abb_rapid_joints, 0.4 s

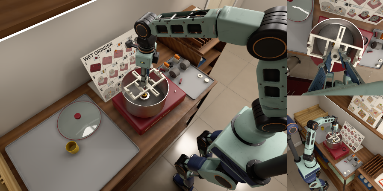R joints -37 26 -23 91 10 67 -17, 503 175 285, -2 -1 -100, 48 -88 0, 27. Torso joints 397. Base. Camera 158 552 926, 37 -40 -84, -69 -72 4
MoveAbsJ [-37.3,26.1,-22.6,90.8,10.3,66.7,-16.6], vmax, fine, tool0;
g_MoveTo 26.6;
Set_torso [397.3];
Set_base [0.0,0.0,0.0];

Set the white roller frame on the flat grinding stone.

MoveAbsJ [-37.1,26.8,-22.3,92.1,10.6,64.8,-16.8], vmax, fine, tool0;
g_MoveTo 15.8;
Set_base [0.0,0.2,0.0];
